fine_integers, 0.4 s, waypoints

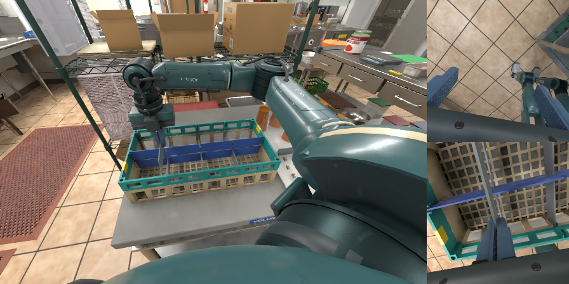R 489 -170 176, 0 -1 -100, -50 -87 1, 2. L 375 433 257, 0 0 -100, 0 -100 0, 110. Base. Head -40 42. Camera 94 -53 517, 57 -48 -67, -64 -77 0
48874,-16994,17578,30222,-8125,-26,195,37459,43298,25658,31409,21,4,11000,0,0,0,-6933,7318

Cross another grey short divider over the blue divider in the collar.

48863,-16991,16514,30258,-8103,1,3,37428,43235,25685,31407,20,6,11000,-9,-24,-3,-6931,7318
